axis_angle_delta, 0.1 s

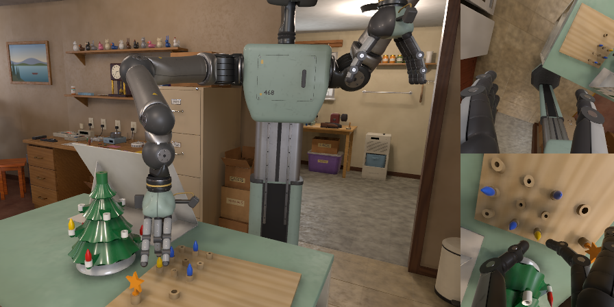R 582 -318 78, 4 0 -100, 98 21 4, 27, tips 0 -23 145, 23 103 129, 0 22 147, -23 102 129. L 511 195 501, 0 0 -100, 0 -100 0, 126, tips 0 76 145, 23 -74 147, 0 -74 147, -23 -74 147. Base. Camera 1304 -84 471, -98 -9 -20, -9 100 2

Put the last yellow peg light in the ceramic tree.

right position: 0.1 0.0 -0.2; gripper: 2.6; thumb: 0.0 0.1 0.0; index: 0.0 0.0 0.0; middle: 0.0 -0.2 0.0; ring: 0.0 0.0 0.0
left position: 0.0 0.0 0.0; rotation: -0.40 -0.92 0.05 0.1
base: 0.0 0.0 0.0
